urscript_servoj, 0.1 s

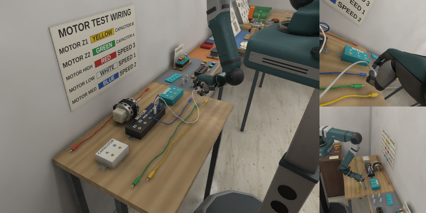R joints 10 86 125 -88 9, 425 -44 917, 36 4 -93, 90 -29 33, 0, tips 18 37 106, 19 59 108, 6 45 63. Torso joints 925. Camera -113 794 1492, 57 -60 -56, -72 -69 0
servoj([0.1744, 1.5044, 2.1842, -1.5410, 0.1656])
rq_move(254)
set_thumb([0.018, 0.037, 0.106])
set_index([0.019, 0.059, 0.108])
set_middle([0.006, 0.045, 0.063])
set_torso([0.925])

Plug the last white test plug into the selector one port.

servoj([0.1444, 1.5221, 2.1515, -1.5956, 0.4245])
rq_move(255)
set_thumb([0.019, 0.049, 0.099])
set_index([0.021, 0.047, 0.101])
